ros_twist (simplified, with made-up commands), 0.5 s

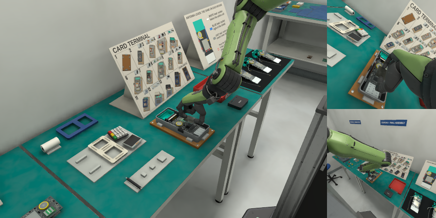R 173 -470 880, 1 0 -100, 2 -100 0, 16, tips 17 25 106, 17 69 107, 6 43 68, -10 41 61. Base. Camera 804 -78 1443, -63 -52 -57, -64 77 0

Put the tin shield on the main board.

twist: {linear: {x: -0.006, y: 0.000, z: -0.002}, angular: {x: 0.01, y: 0.01, z: -0.02}}
gripper: {position: 0.015}
thumb: {thumb_x: 0.000, thumb_y: 0.000, thumb_z: 0.000}
index: {index_x: 0.000, index_y: 0.000, index_z: 0.000}
middle: {middle_x: 0.000, middle_y: 0.000, middle_z: 0.000}
ring: {ring_x: 0.000, ring_y: 0.000, ring_z: 0.000}
cmd_vel: {linear: {x: 0.000, y: 0.000}, angular: {z: 0.000}}
